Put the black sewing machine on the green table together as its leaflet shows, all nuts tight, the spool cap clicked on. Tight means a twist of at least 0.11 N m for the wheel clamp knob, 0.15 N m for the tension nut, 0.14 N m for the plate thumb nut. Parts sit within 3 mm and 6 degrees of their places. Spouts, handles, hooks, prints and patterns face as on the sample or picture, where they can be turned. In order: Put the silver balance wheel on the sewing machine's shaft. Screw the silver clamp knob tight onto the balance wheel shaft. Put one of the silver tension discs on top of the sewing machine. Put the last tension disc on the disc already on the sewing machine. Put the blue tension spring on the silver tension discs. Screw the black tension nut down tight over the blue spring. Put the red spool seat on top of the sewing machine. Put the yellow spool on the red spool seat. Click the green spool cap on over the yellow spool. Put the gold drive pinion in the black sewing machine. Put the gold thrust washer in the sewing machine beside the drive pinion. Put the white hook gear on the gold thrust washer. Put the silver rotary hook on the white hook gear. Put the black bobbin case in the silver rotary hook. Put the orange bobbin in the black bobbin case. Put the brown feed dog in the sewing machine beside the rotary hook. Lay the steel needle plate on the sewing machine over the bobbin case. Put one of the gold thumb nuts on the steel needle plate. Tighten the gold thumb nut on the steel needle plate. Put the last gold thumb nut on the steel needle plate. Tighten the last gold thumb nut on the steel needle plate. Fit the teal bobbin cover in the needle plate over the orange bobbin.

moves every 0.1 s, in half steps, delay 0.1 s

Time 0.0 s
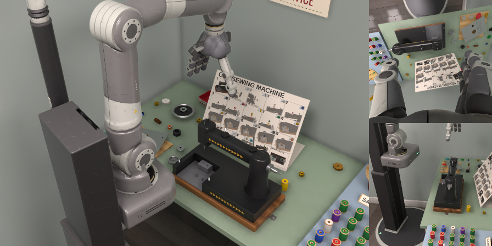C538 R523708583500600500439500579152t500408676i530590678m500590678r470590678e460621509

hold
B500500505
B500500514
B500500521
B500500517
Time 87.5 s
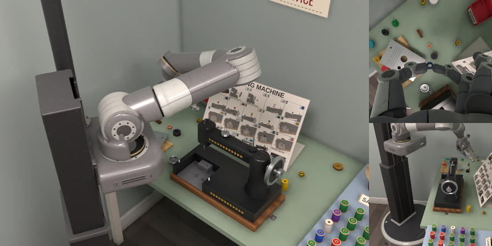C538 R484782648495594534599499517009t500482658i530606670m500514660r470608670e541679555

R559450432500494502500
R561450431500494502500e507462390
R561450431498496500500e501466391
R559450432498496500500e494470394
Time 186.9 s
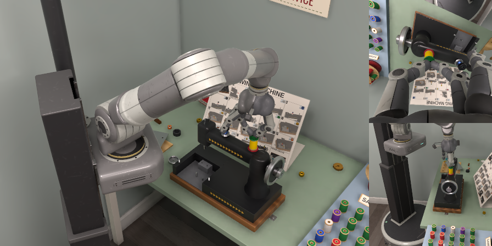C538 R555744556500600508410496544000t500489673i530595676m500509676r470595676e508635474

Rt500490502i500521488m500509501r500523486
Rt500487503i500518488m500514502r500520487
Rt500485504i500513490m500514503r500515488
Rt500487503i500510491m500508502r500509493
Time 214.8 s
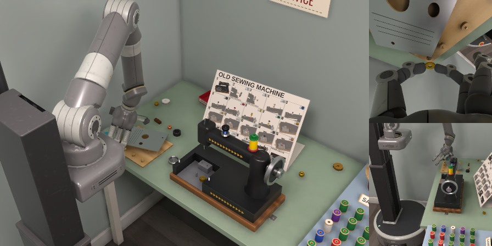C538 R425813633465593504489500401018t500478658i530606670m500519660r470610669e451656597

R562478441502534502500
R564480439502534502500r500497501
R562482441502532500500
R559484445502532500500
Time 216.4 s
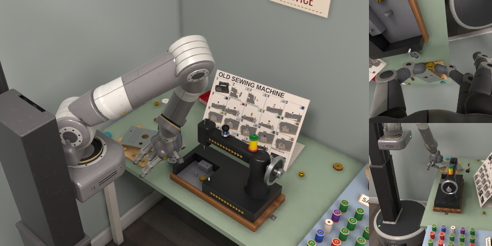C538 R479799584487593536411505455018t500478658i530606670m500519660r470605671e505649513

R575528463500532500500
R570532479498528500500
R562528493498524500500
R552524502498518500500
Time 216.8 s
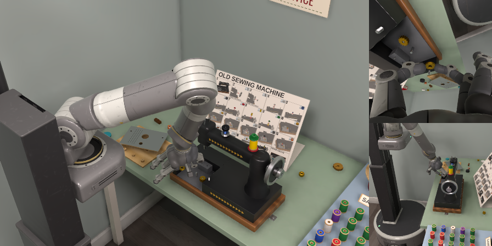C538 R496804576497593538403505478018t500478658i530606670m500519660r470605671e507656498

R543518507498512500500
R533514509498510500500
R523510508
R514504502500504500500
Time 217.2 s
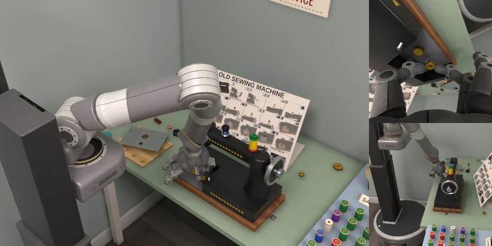C538 R505808577500593537401505489018t500478658i530606670m500519660r470605671e509660500

hold
hold
hold
hold
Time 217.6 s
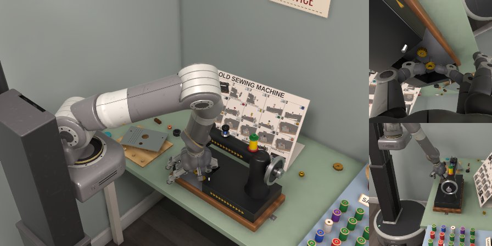C538 R507809578501593537401504491018t500478658i530606670m500519660r470605671e509660501

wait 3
R500504502
R499506504
R501506506
R501508506
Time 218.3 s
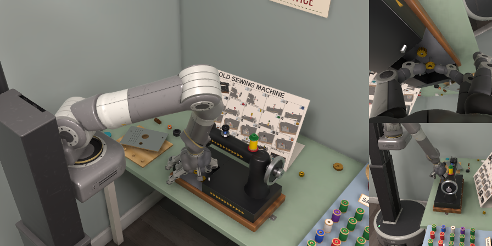C538 R507810578501593537401505491018t500478658i530606670m500519660r470605671e510661501

R499508506
R500508502
R500510500
R500510498
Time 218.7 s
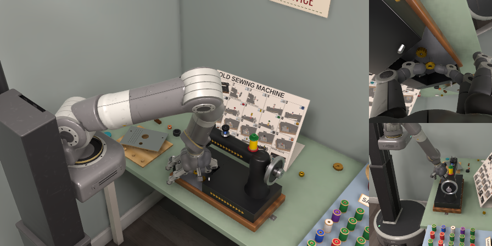C538 R507811579501593537401504491018t500478658i530606670m500519660r470605671e511663501

R500510500
R500510500
R500508500
hold
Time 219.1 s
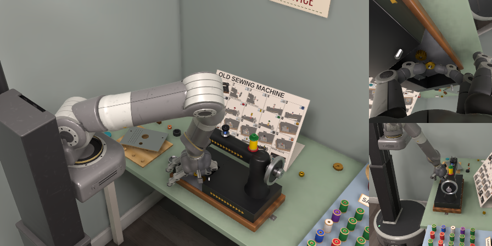C538 R507814579501593537401505491018t500478658i530606670m500519660r470605671e512666500

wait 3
Rt500502499
Rt500501500m500499500
Rt500499500m500501500
Rt500498500m500502500
hold
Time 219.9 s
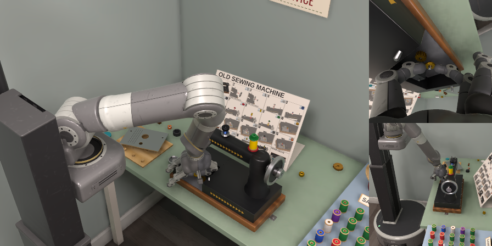C538 R507814579501593537401505491018t500477658i530606670m500519660r470605671e512667500

Ri500509494m500502500r500509494
Ri500513492r500514490
Ri500512491r500514490
Ri500509493r500511492
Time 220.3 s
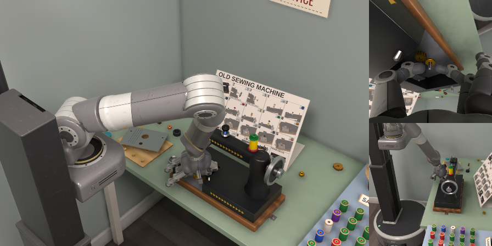C538 R507814579501593537401505491022t500476658i530614666m500521660r470612666e512667500

Ri500505496r500507495
Ri500508493
Ri500505496r500501499
Ri500502498e499494508
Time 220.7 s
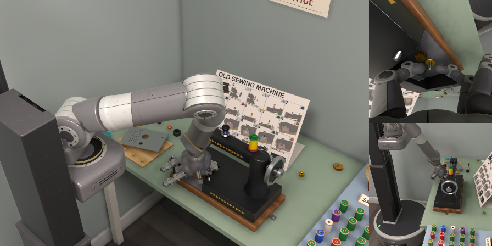C538 R507814579501593537401505491022t500476658i530623659m500521660r470624658e512667500

Rr500502498
R500500500i500502498e499488518
R500490498t500494500m500507500
R500470498
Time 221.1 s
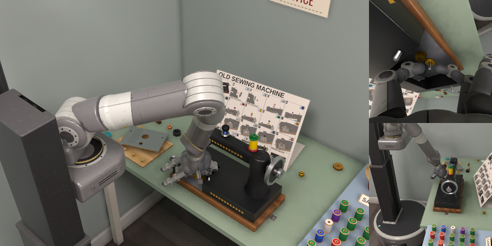C538 R507814579501593537401505491023t500476658i530622659m500521660r470623659e512665503

R493458495498496498500m500505500r500503497
R484460485498488498500
R467470479496480497500
R445480477495472495500
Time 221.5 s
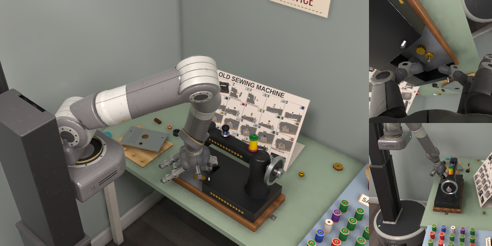C538 R505807577500593536401506487034t500470658i530623659m500528660r470623659e508655505

R431486485493468493500
R431482501493466493500
R436478520491464495500
R444478536489464494500
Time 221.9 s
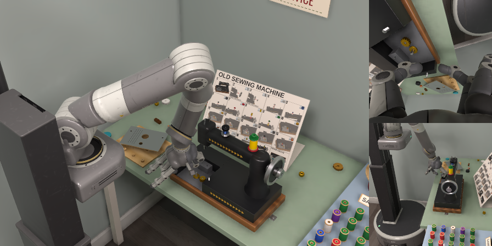C538 R492802574497595532407509464035t500470658i530623659m500528660r470622659e504649509

R455482544489468494500
R467486543491472495500
R477492543493476495500
R483496544494476497500
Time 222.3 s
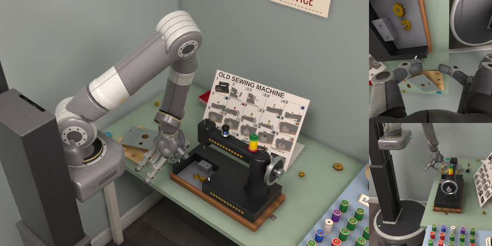C538 R482798583495597523420510441035t500470658i530623659m500528660r470622659e495639533

R487498543494478497500
R488500541493480495500
R489502543493480495500
R489504545495480495500
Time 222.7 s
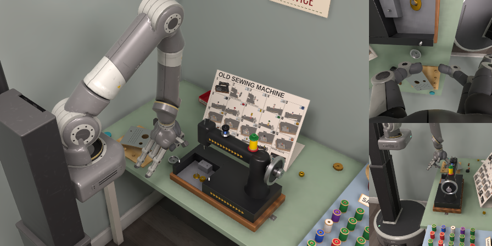C538 R479798592494598518431509428035t500470658i530623659m500528660r470622659e482634555

R491504545495478495500e432502572
R491504545495478493500e431506568
R492506551493476493500e422512571
R491508559493472493500e418518570
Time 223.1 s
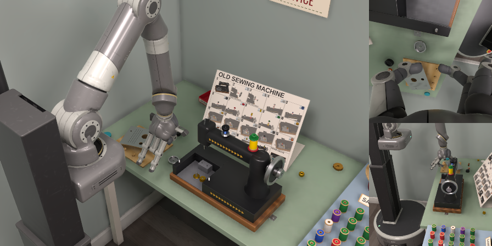C538 R477798602496599513445509417035t500470658i530623659m500528660r470622659e466634573

R492508566493470491500
R495508570493468491500
R494510574493466491500
R496512576496464489500
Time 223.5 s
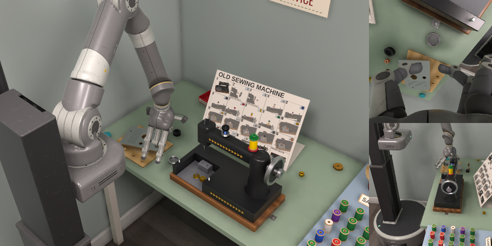C538 R475800616499600507466506406035t500470658i530623659m500528660r470622659e448640587

R496512574496464489500
R496512574496466489500
R498512575498466490500
R498512575498466490500
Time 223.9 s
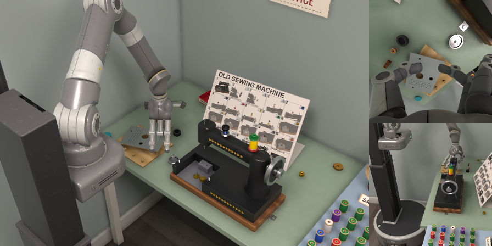C538 R475803633505600503494503400035t500470658i530623659m500528660r470622659e435648597

R498512575500466488500e455542529
R500512575500464488500e458544526
R498512575500464488500e464544523
R498512575502466488500e464544521
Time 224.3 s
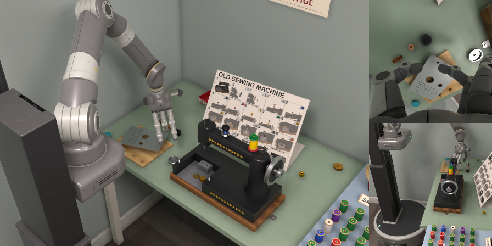C538 R475805650512599504521501402035t500470658i530623659m500528660r470622659e426658604

R498510575504466488500e473542518
R496512574504464488500e481542515
R499512573504466488500e481546515
R499512573505466491500e486542512
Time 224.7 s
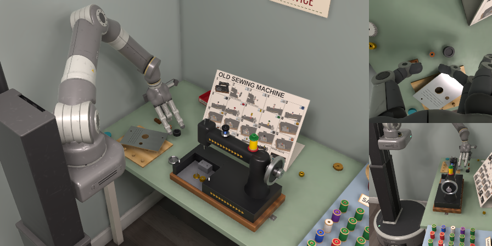C538 R474808667519598509547499412035t500470658i530623659m500528660r470622659e421668608

R498512575507466491500e498540512
R498512575507466491500e499538508
R499512573507464491500e500544510
R497512572507464491500e509540507
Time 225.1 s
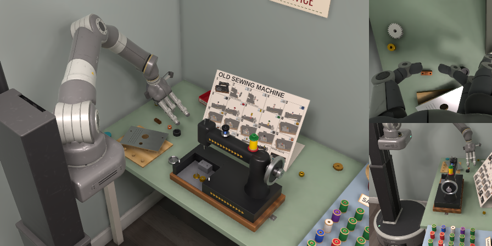C538 R474811684523596518569497428035t500470658i530623659m500528660r470622659e419678611

R497510572509466491500e521536507
R499512571511468492500
R500512565511470494500
R499512557509474495500e522538503
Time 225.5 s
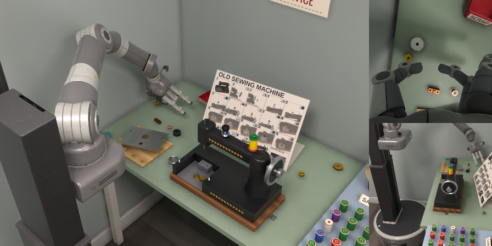C538 R473813701523593529586495448035t500470658i530623659m500528660r470622659e422688612

R501510547509478497500e519538505
R500510538507482497500e522528499
R502508529507486497500e520522501
R503506521506490499500
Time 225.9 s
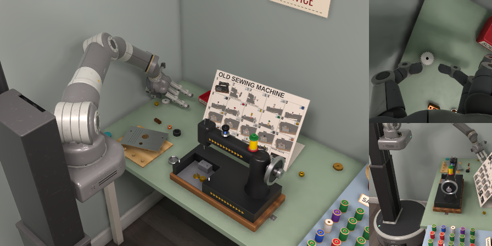C538 R473816712520591537593494464035t500470658i530623659m500528660r470622659e427696613

R500502512504494501500
hold
R500500500500500500500
hold
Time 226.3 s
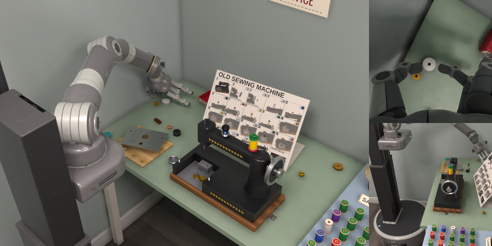C538 R473817715518590540595494469035t500470658i530623659m500528660r470622659e429698613

hold
hold
R502512502
R502524502
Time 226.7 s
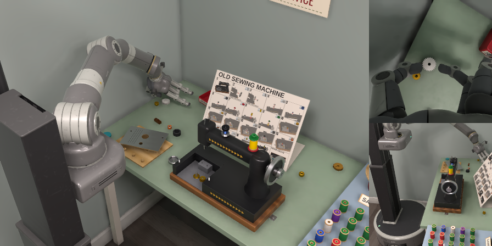C538 R473817715518590540595494469035t500470658i530623659m500528660r470622659e429698613

R500530500
R500524502
R500518500
R500512500
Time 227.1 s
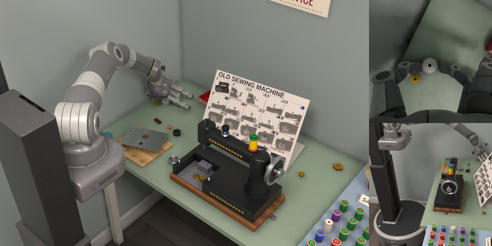C538 R473822716518590540595494469035t500470658i530623659m500528660r470622659e430704613

R500508500
R500502500r500502498
Rr500502498
Rr500503498
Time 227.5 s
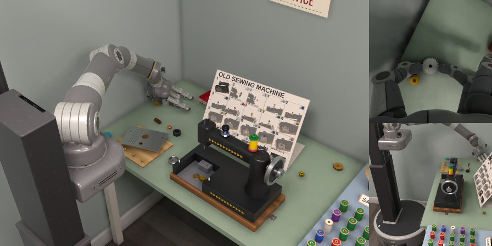C538 R473824716519590540595494469035t500470658i530623659m500528660r470623659e430706612

Rt500505500i500502498m500495500
hold
Rt500500499m500499500r500501499
Rt500501499i500501499m500497498r500498502
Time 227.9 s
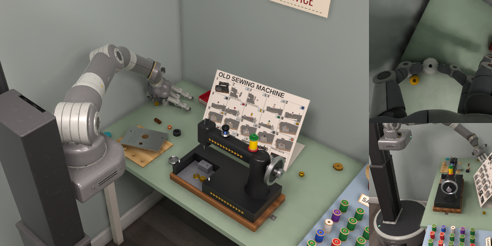C538 R473824716519590540595494469031t500472658i530622659m500526661r470625657e430706612

Ri500498502m500496498r500493506
Rt500503499i500496503r500493506
Ri500495504r500492506
Ri500496503m500497499r500492506
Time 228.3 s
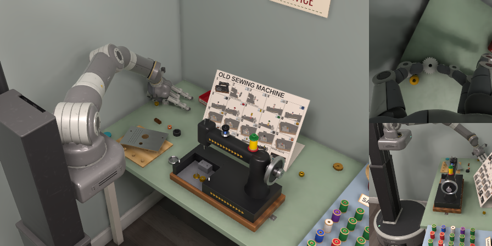C538 R473824716519590540595494469030t500472658i530617664m500525660r470621660e430706612

Rr500492506
R498500500m500496499r500492506
R498482500i500502498
R501464496502502502500t500503499r500492506
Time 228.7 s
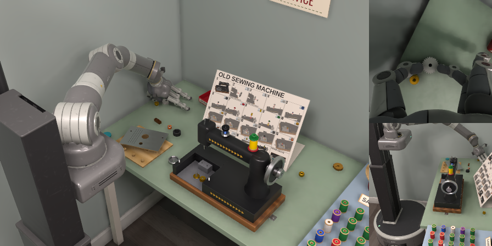C538 R473823715519590540595493469030t500472658i530611668m500525660r470617663e429706612

R504456472502512502500i500503498r500492505
R507458444502522502500t500502499i500505496m500497499
R508464420500526502500i500506495r500498501
R509468404500528500500i500505496r500501499
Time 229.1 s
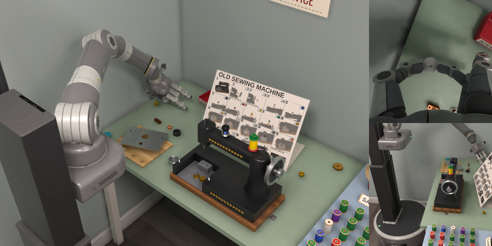C538 R474814707522589539591495459030t500472658i530611668m500525660r470607670e425692613

R510472398500530500500r500502499
R510472396500528500500
R510474396498528500500t500503499i500504497m500496498r500499501
R512474397498528500500r500497502
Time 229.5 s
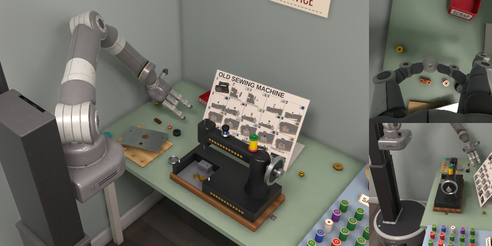C538 R476808685530589534580496440030t500472658i530611668m500525660r470609668e419673609

R510474398498526500500i500503498
R512474399498528500500r500498501
R512476397498528500500
R510476396500528500500
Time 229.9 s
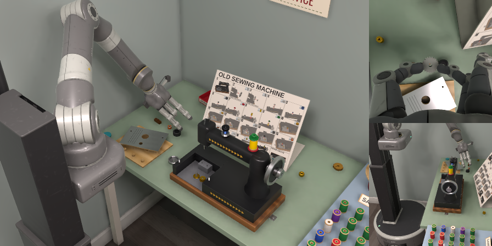C538 R478802662536589527566496425030t500472658i530614666m500525660r470606670e415660604

R512476397500528498500
R514476397498526498500
R512476399498526500500
R514478399500526500500
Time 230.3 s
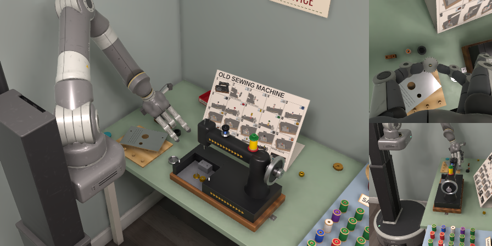C538 R480796639541589520550497413030t500472658i530614666m500525660r470606670e414649598

R518482398500526500500
R522488396500526500500
R526494399502524498500e558470481
R532500400504520499500m500496499e576476482
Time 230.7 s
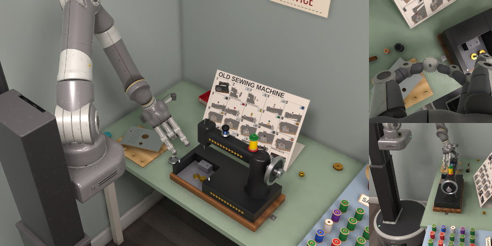C538 R484793616544589513532498405030t500472658i530614666m500525660r470606670e420640592

R540506401504520501500t500502499m500497499r500501499e588484479
R543510406502520500500i500501499r500502499e593494478
R546518412502518500500r500503498e592506480
R547526422504516503500i500502498e594518482
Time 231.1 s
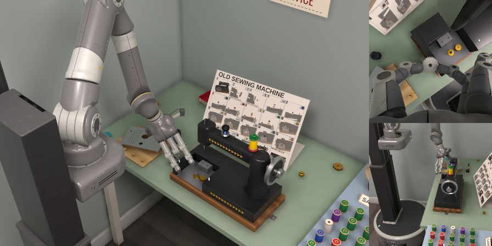C538 R493794594547588509517501401030t500472658i530614666m500525660r470607670e440636588

R546534438504514503500e598526481
R543540456501512504500e599530477
R537540469499510504500e584532479
R529532480501508504500r500501499e561528483
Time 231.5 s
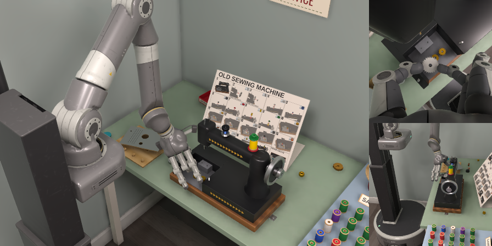C538 R503803582545589505506503400030t500472658i530611668m500525660r470609668e461642583

R520524487502506502500e540520488
R513516492e530514491
R509508495
R502502498
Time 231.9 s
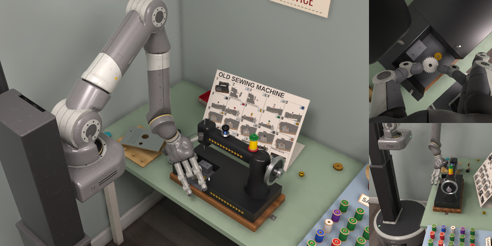C538 R507807579544590504503503400030t500472658i530611668m500525660r470610668e472647580

hold
hold
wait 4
R500502502
R500506502
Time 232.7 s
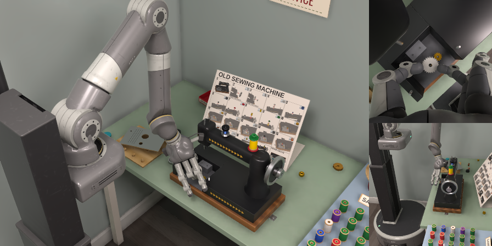C538 R507808579544590504503503400030t500472658i530611668m500525660r470610668e472647580

R500508502
R500510500
R500510500
R500508500
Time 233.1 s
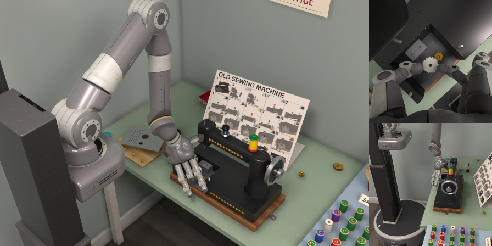C538 R507810579544590504503503400030t500472658i530611668m500525660r470610668e473649581

R500508500
R500508500
R500508500
R500508502
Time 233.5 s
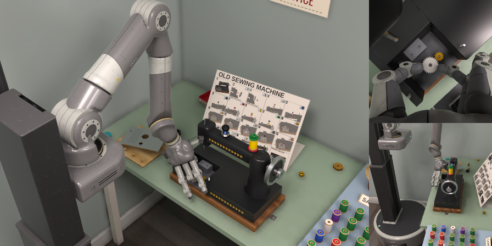C538 R507811579544590504503503400030t500472658i530611668m500525660r470610668e474651582

R500510502
R500508500
hold
hold
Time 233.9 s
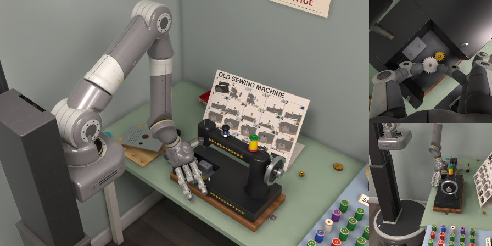C538 R507813579544590504503503400030t500472658i530611668m500525660r470610668e475653582

hold
Rt500501500i500503498m500498499
Rt500501500i500501500m500499500
Rt500499500m500501500
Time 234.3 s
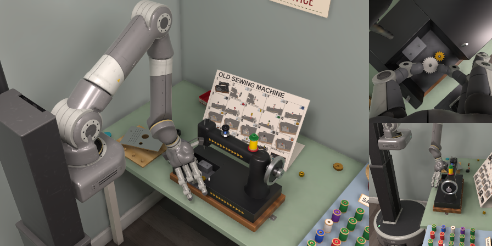C538 R507813579544590504503503400030t500472658i530612668m500525660r470610668e475653582

Rt500498500m500502500
hold
Ri500506495m500502500r500507495
Ri500510493r500509494
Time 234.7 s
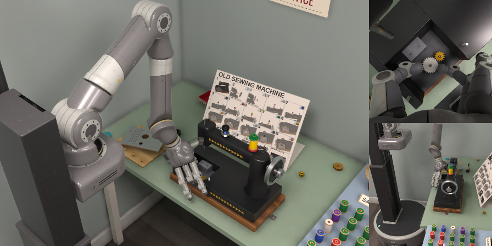C538 R507813579544590504503503400033t500471658i530612668m500527660r470610667e475653582

Ri500510492r500509494
Ri500508494r500507495
Rr500506495
hold
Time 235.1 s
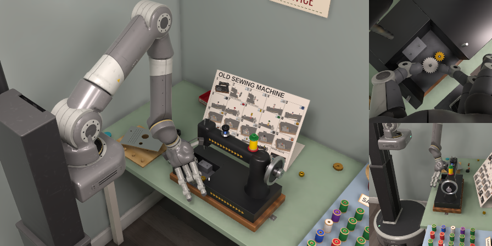C538 R507813579544590504503503400034t500470658i530623659m500528661r470621660e475653582

R500492500500502502500t500494500i500501499m500506500
R500472500
R495456503500504500500
R487448508498510500500r500501500
